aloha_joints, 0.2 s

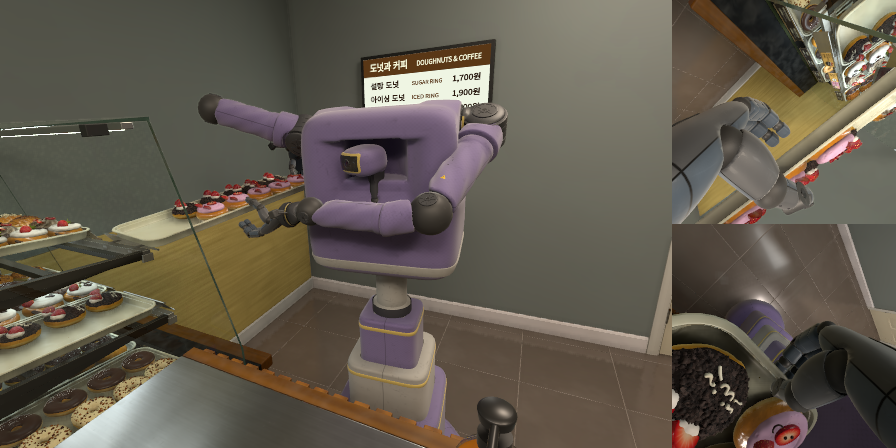R joints -34 113 -138 138 -126 -76 -19, -103 -380 1199, 77 20 -60, -63 32 -70, 0, tips 17 36 104, 26 51 105, 7 51 105. L joints 60 -12 -93 84 -109 14 -9, 263 -331 1176, -12 -90 41, 11 40 91, 60, tips 17 -3 106, 26 -78 107, 7 -78 107. Torso joints 508. Camera 1048 269 1422, -88 -38 -29, -38 92 -6
[1.047, -0.208, -1.615, 1.470, -1.907, 0.243, -0.154, 0.72, 0.017, -0.003, 0.106, 0.026, -0.078, 0.107, 0.007, -0.078, 0.107, -0.601, 1.976, -2.400, 2.405, -2.194, -1.327, -0.330, 0.00, 0.017, 0.036, 0.104, 0.026, 0.051, 0.105, 0.007, 0.051, 0.105, 0.508]

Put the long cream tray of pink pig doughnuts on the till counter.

[1.018, -0.257, -1.593, 1.413, -1.880, 0.264, -0.213, 0.73, 0.017, -0.003, 0.106, 0.026, -0.078, 0.107, 0.007, -0.078, 0.107, -0.592, 1.961, -2.418, 2.394, -2.195, -1.346, -0.342, 0.00, 0.017, 0.062, 0.089, 0.026, 0.031, 0.094, 0.007, 0.041, 0.101, 0.509]
